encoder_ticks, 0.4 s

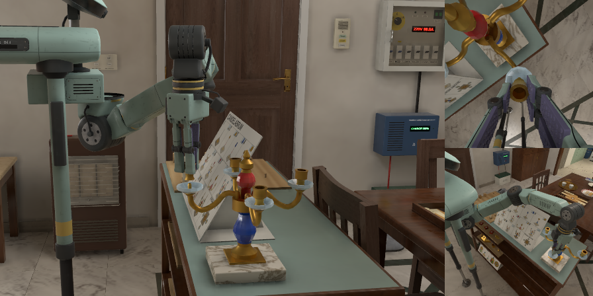R joints 40 118 86 67 67 104 -66, 361 -565 243, 2 0 -100, -70 -72 -1, 24. Torso joints 617. Base. Camera 107 -1664 515, 28 94 -21, 96 -28 2
2500,3389,3023,2808,2805,3237,1294,24,617,0,0,2048

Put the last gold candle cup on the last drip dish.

2502,3382,3026,2805,2806,3235,1301,15,617,0,0,2048
